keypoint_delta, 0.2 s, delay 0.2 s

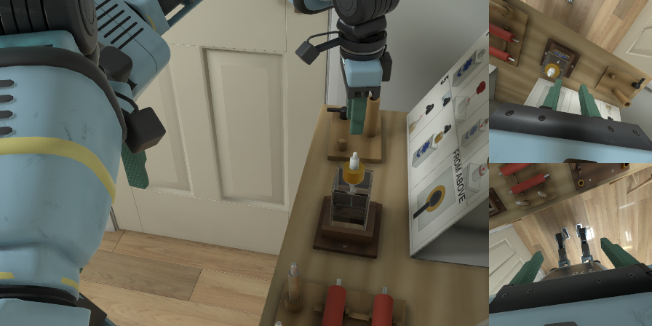R -157 352 357, 0 100 0, -37 0 -93, 110. L 150 497 702, 0 100 -1, 4 1 100, 34. Base. Camera 704, -4 64 77, 100 6 0

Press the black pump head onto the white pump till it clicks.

R500500500 L509498571455499480533500510 B500500500
